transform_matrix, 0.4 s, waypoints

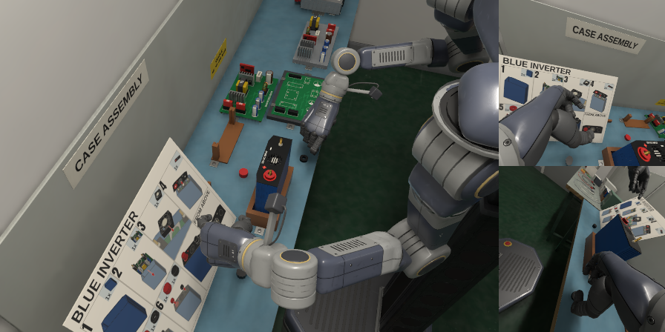R 272 -156 81, 0 1 -100, 24 97 1, 20, tips 17 22 106, 17 71 108, 6 43 74, -10 40 66, -21 39 60. L 405 233 251, 20 -74 -65, -96 -27 0, 32, tips 15 -14 124, 15 -79 126, 6 -44 74, -10 -40 66, -22 -39 60. Base. Camera 253 622 950, 16 -59 -79, -96 -29 2
right matrix: -0.971 0.239 0.002 0.272 0.239 0.971 0.008 -0.156 0.000 0.008 -1.000 0.081; gripper: 0.020; thumb: 0.017 0.022 0.106; index: 0.017 0.071 0.108; middle: 0.006 0.043 0.074; ring: -0.010 0.040 0.066; little: -0.021 0.039 0.060
left matrix: 0.174 -0.964 0.200 0.405 -0.622 -0.265 -0.736 0.233 0.763 0.004 -0.646 0.251; gripper: 0.032; thumb: 0.015 -0.014 0.124; index: 0.015 -0.079 0.126; middle: 0.006 -0.044 0.074; ring: -0.010 -0.040 0.066; little: -0.022 -0.039 0.060
base: 0.000 0.000 0.000

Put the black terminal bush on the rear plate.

right matrix: -0.986 0.169 -0.001 0.309 0.169 0.986 -0.001 -0.167 0.001 -0.001 -1.000 0.029; middle: 0.006 0.043 0.073
left matrix: 0.175 -0.964 0.200 0.406 -0.622 -0.265 -0.737 0.233 0.764 0.005 -0.646 0.251; middle: 0.006 -0.043 0.073; little: -0.021 -0.039 0.059
